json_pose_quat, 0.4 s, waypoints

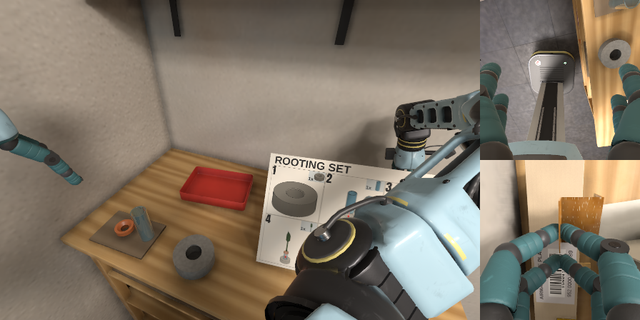R -12 -753 149, -22 -13 -97, -22 97 -8, 0, tips 19 -5 130, 19 5 130, -19 4 130, -19 -4 130. L 469 -75 371, 0 0 -100, 0 -100 0, 112, tips 19 66 131, 19 -66 131, -19 -66 131, -19 66 131. Base. Head -55 35. Camera 101 -75 581, 47 -67 -58, -82 -57 0
{"right": {"position": [-0.012, -0.753, 0.149], "rotation": [0.118, 0.106, -0.986, 0.053], "gripper": 0.000, "thumb": [0.019, -0.005, 0.130], "index": [0.019, 0.005, 0.130], "middle": [-0.019, 0.004, 0.130], "ring": [-0.019, -0.004, 0.130]}, "left": {"position": [0.469, -0.075, 0.371], "rotation": [0.001, -1.000, 0.000, 0.001], "gripper": 0.112, "thumb": [0.019, 0.066, 0.131], "index": [0.019, -0.066, 0.131], "middle": [-0.019, -0.066, 0.131], "ring": [-0.019, 0.066, 0.131]}, "base": [0.000, 0.000, 0.000], "head": [-0.961, 0.613]}

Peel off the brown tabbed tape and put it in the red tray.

{"right": {"position": [0.156, -0.699, 0.186], "rotation": [0.096, 0.113, -0.987, 0.061], "thumb": [0.019, 0.026, 0.107], "index": [0.019, -0.035, 0.092], "middle": [-0.019, -0.035, 0.092], "ring": [-0.019, 0.035, 0.092]}, "left": {"rotation": [0.000, -1.000, 0.000, 0.000]}}
